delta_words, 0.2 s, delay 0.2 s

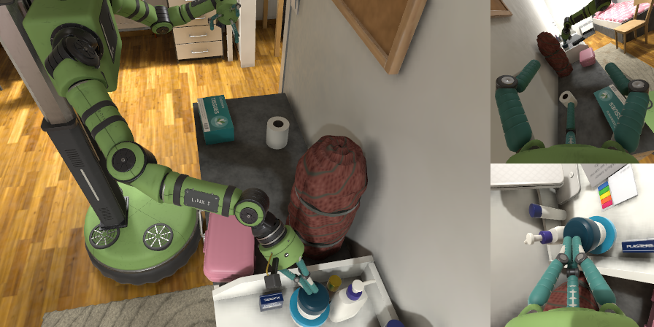R 144 748 289, 57 68 -47, -81 37 -45, 2. L -56 588 1120, 7 7 -100, -100 -4 -7, 102. Camera 895, 0 76 66, 100 0 0

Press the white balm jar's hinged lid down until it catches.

R left 20 up 43 away 16 tipaway 2 tipleft 3 open 6 L right 1 tipaway 0
